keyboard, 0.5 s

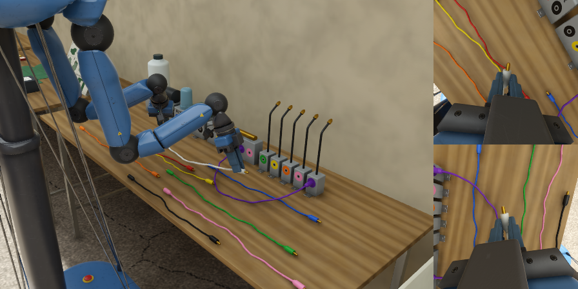R 74 667 1236, 33 92 -20, -50 0 -86, 14. L -212 668 1592, 3 92 40, 100 0 -7, 14. Base. Camera 822, 0 43 90, 100 0 0

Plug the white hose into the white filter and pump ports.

R> x14 L> x14 B 1 134 0.1
